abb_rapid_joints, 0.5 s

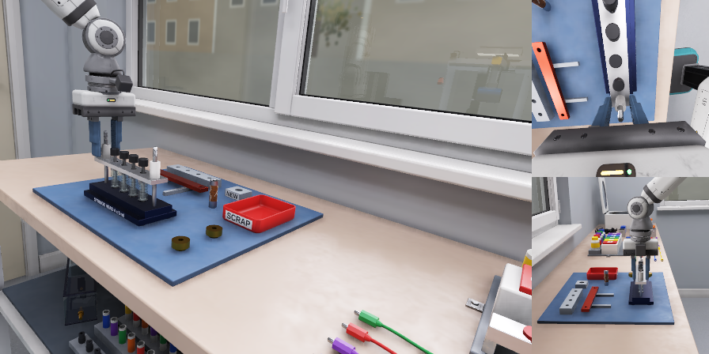R joints 20 12 121 0 47 -109, 451 -143 114, 0 0 -100, -100 2 0, 31. Torso joints 429. Base. Camera 68 -847 284, 78 57 -26, 61 -79 10
MoveAbsJ [20.1,11.9,121.2,0.0,46.6,-109.1], vmax, fine, tool0;
g_MoveTo 31.2;
Set_torso [428.9];
Set_base [0.0,0.0,0.0];

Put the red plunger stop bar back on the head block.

MoveAbsJ [20.0,9.1,119.0,0.0,51.6,-109.1], vmax, fine, tool0;
g_MoveTo 34.0;
Set_base [0.1,0.0,0.0];
